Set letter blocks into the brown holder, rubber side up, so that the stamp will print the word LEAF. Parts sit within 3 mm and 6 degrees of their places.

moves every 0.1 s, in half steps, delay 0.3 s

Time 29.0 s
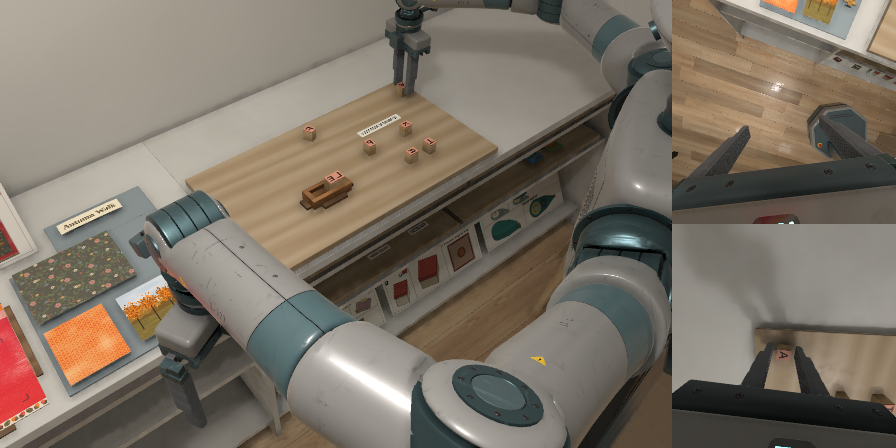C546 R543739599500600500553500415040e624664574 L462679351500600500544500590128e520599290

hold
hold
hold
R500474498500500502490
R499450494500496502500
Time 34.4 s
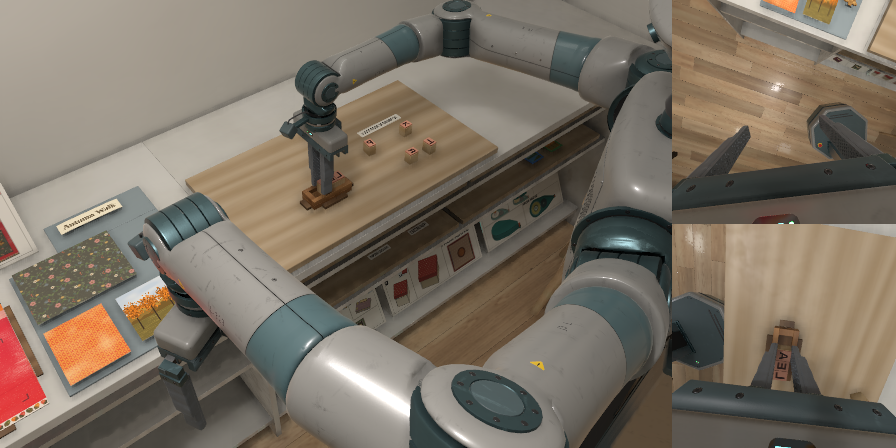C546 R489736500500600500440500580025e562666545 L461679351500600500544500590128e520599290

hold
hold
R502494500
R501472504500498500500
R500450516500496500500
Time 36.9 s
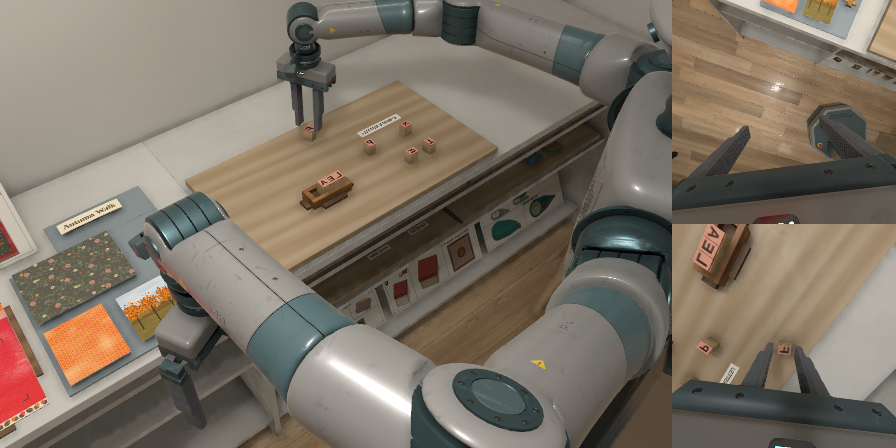C546 R481733551500600500411500546040e567661549 L462679351500600500544500590128e521600290

R502524500
hold
hold
R504498501500500500477
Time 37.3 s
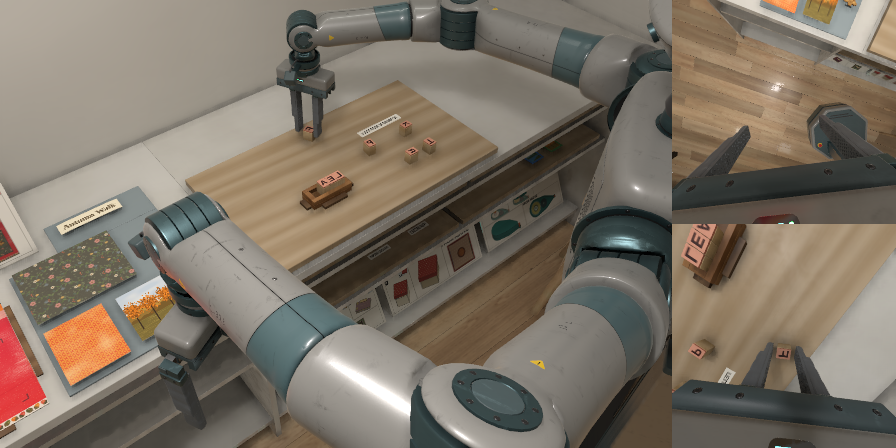C546 R481738551500600500411500546040e566663549 L462679351500600500544500590128e521599290

hold
hold
hold
hold
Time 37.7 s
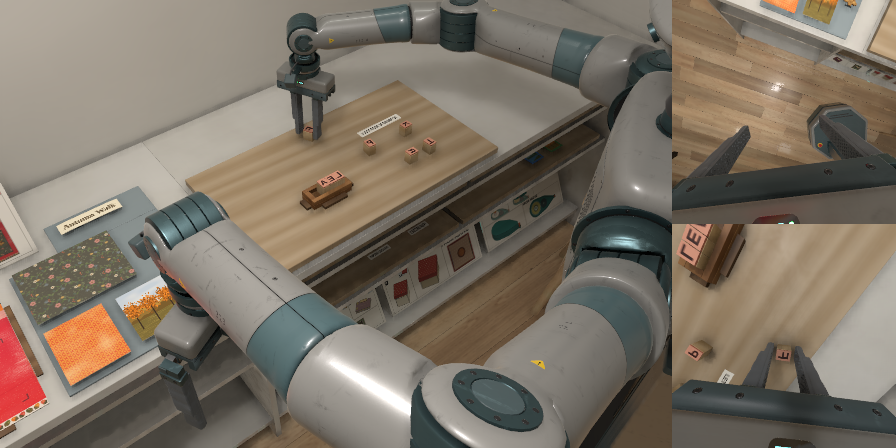C546 R481739551500600500411500546025e566664548 L462679351500600500544500590128e521599290

hold
R502476500
R503452494
R504426470500506502500
R507416440500514500500
R510428406500522500500
R509448382500528500500
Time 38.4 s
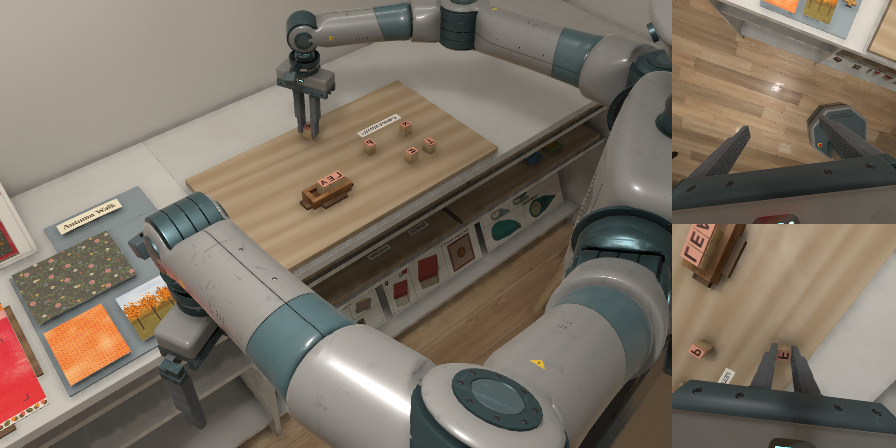C546 R481736551500600500411500546025e566663549 L462679351500600500544500590128e521599290

R511472368500530500500
R510486362498532500500
R512494360498532500500
R512500360498532500500
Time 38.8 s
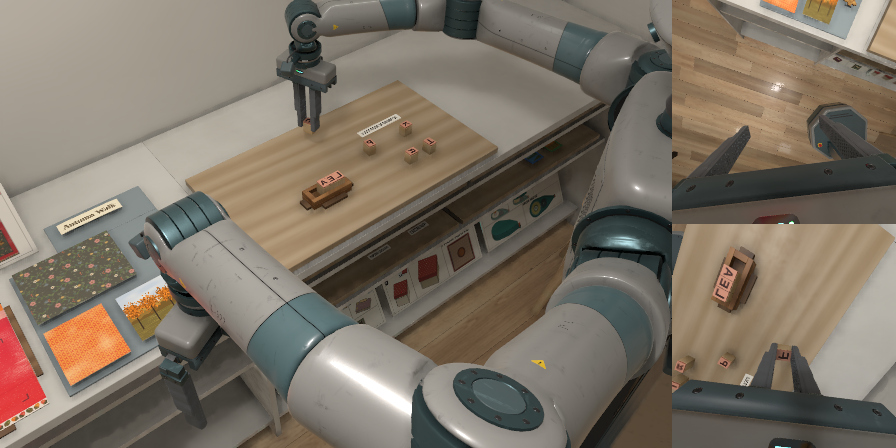C546 R482726542500600500415500553025e567658550 L462679351500600500544500590128e521599290

R514504365498532500500
R512508374498528500500
R510514400498524500500
R508518428498516500500
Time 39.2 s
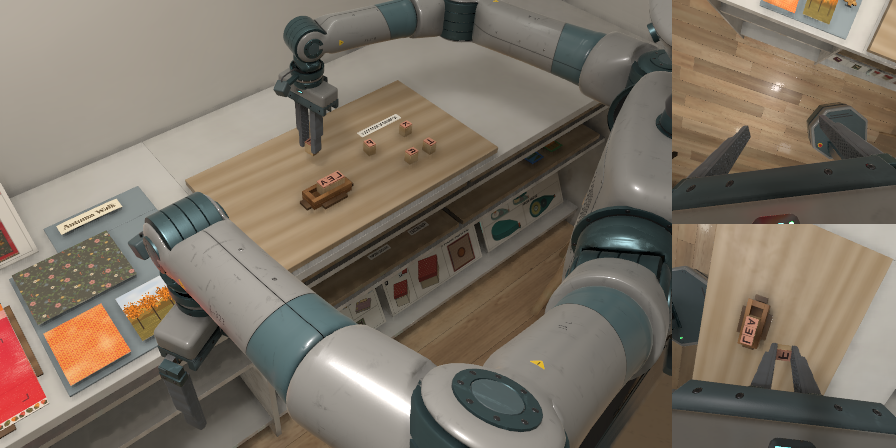C546 R483723520500600501426499567025e564658547 L462679351500600500544500590128e520599290

R506516458498510500500
hold
hold
hold
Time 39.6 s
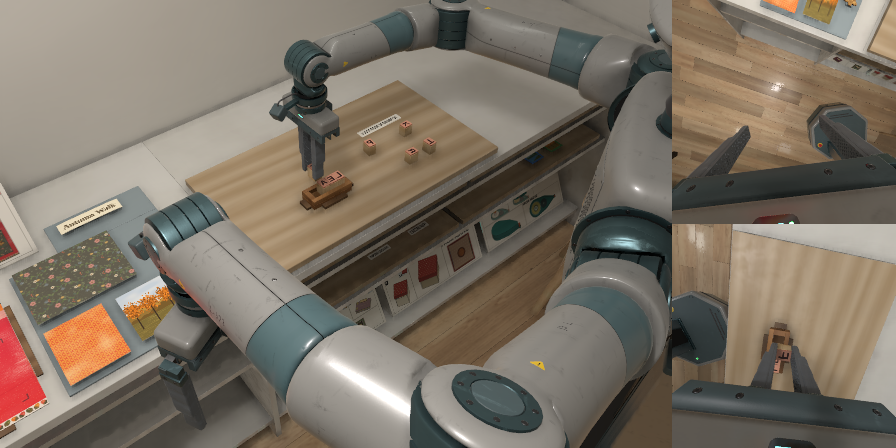C546 R485726499500600500438500579025e559660542 L462679351500600500544500590128e520599290

hold
R502510500
R502522500
R504532501
R504532503e497510495
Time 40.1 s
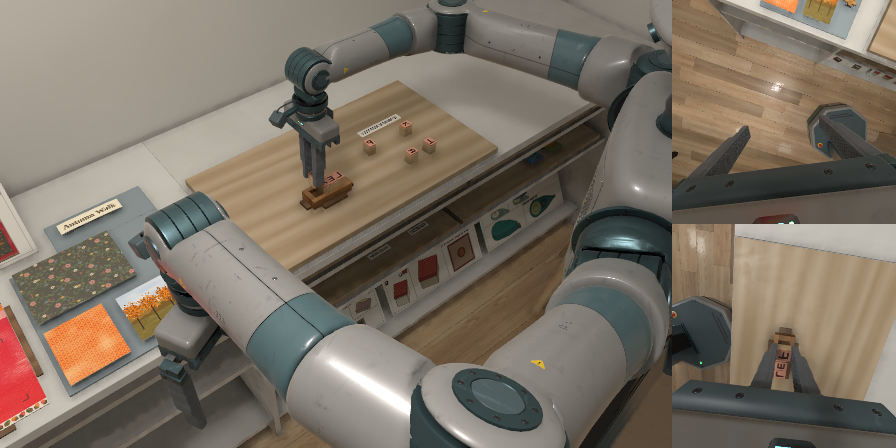C546 R485727497500600500440500580025e558661542 L462679351500600500544500590128e520599290

R504530503e497510495
R504526503
R504522501
R504518501
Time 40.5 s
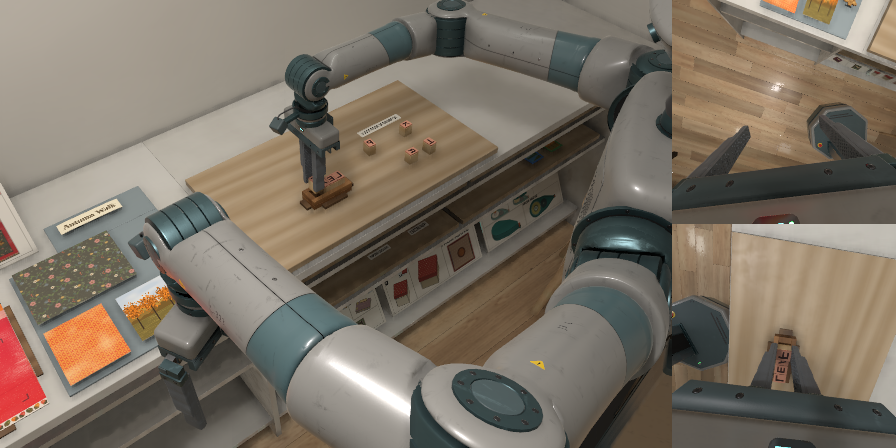C546 R485731497500600500440500580025e558663541 L462679351500600500544500590128e520599290

R502512500
hold
R502500500
hold
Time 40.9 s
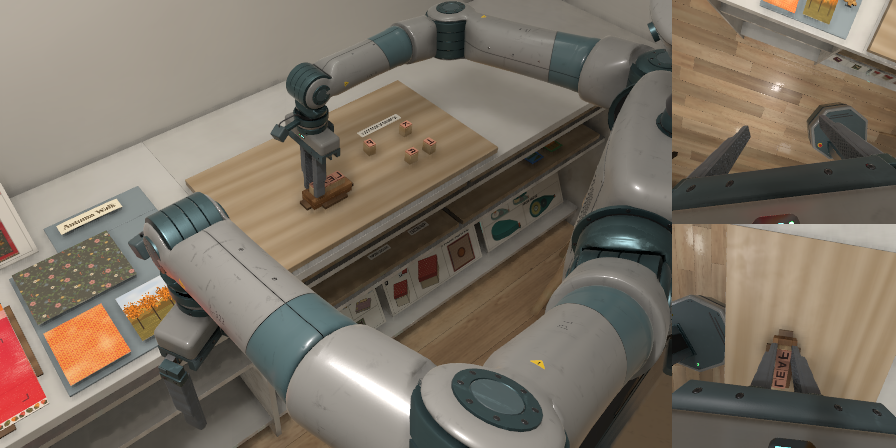C546 R485735497500600500440500580025e558665541 L462679351500600500544500590128e520599290

hold
R502498500500500500515
hold
hold
hold
